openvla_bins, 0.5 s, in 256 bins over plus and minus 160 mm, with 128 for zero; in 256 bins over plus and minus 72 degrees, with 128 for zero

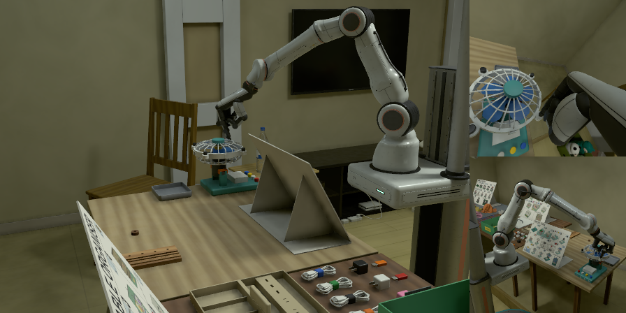R -24 -92 2003, -1 98 20, -96 -7 29, 0, tips 30 63 114, 24 69 177, 8 62 106, -14 57 94, -32 55 85. Base. Camera 631, -1 -97 -26

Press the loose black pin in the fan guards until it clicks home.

128 121 126 128 128 128 0 128 128 128 128 128 128 128 128 128 128 128 128 128 128 128 128 128 128
